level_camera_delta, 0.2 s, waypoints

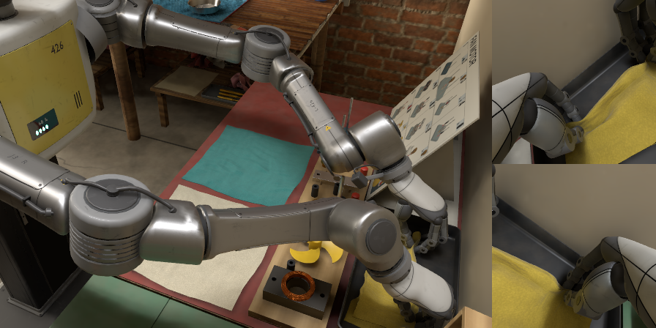R 284 657 406, 4 100 4, 94 -2 -34, 0, tips 18 46 132, 25 61 135, 6 61 135, -11 56 131. L 332 658 568, 4 100 -8, -85 8 52, 2, tips 18 -46 131, 24 -62 134, 6 -66 134, -11 -64 132. Base. Camera 677, 0 63 78, 100 -1 0

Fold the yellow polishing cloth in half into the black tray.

R500500500t501514494i498488495m500493497r500500500 L500501501499500499498t500491496i500509497m500505499r500502500
